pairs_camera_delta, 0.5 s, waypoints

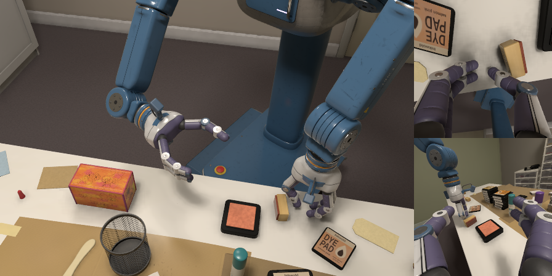R -5 32 722, 76 47 -44, -64 63 -44, 97, tips 0 -57 146, 12 57 147, -12 56 147. L 214 147 785, -1 70 72, -89 -33 31, 15, tips 0 17 144, 12 -16 146, -12 -16 146. Camera 684, 1 -70 -72

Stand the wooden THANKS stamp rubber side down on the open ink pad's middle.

R: position x=-10 y=-11 z=+12 grip=-1 thumb thumb_x=+0 thumb_y=+0 thumb_z=+0 index index_x=+0 index_y=+0 index_z=+0 middle middle_x=+0 middle_y=+0 middle_z=+0 | L: position x=+0 y=-12 z=-12 rotation rx=+1.8 ry=+0.7 rz=+6.9 grip=+48 thumb thumb_x=+0 thumb_y=+26 thumb_z=+1 index index_x=+0 index_y=-26 index_z=+1 middle middle_x=+0 middle_y=-26 middle_z=+1
